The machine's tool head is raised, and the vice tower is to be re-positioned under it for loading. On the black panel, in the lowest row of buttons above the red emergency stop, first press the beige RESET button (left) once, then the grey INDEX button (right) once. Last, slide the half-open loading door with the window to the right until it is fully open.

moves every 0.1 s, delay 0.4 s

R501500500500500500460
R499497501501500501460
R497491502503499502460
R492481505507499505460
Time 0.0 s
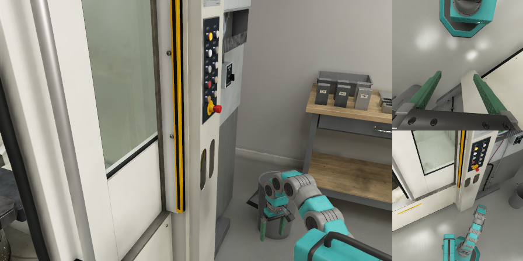C525 R585732490500600500407500462080e606662433

R487470508512498508460
R484463510514498509460
R484460510515498510460
R483460511515498510460
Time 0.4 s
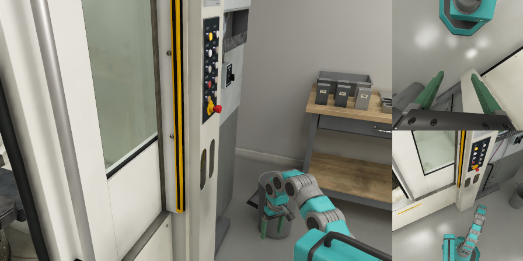C525 R583728491496600506408499461059e607661431

R483460511515497510500
R484461511515497510500
R484460510516498511500
R483459511516498511500
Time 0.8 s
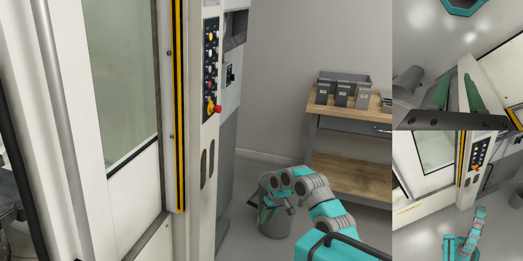C525 R576711495482595526410494458023e611658423

R483459510515498510500
R484458511515498510500
R484458510516497510500
R484457510516497511500
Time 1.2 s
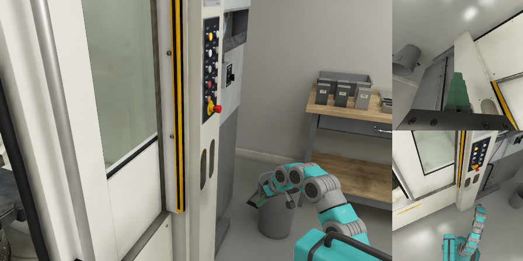C525 R568694499467583545412491453000e615657417

R484458509516498511500
R484457509516498511500
R484457509516498510500
R485457509516498510500
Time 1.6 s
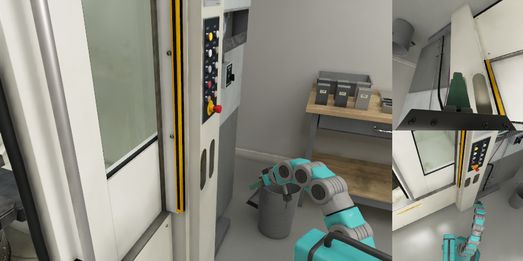C525 R560675504454565560416489447000e617657413

R484457509516497511500
R485457509516497511500
R485457509516498510500
R485457508516498510500
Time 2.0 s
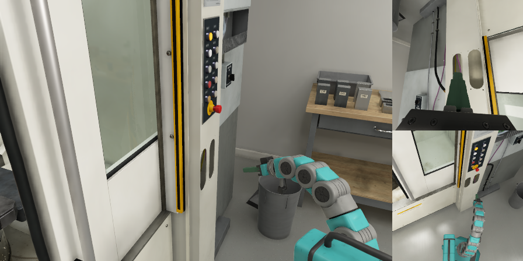C525 R553657507444543571419490442000e618657412

R485457508516498511500
R485457507516498511500
R485457507516497511500
R486457507516497511500
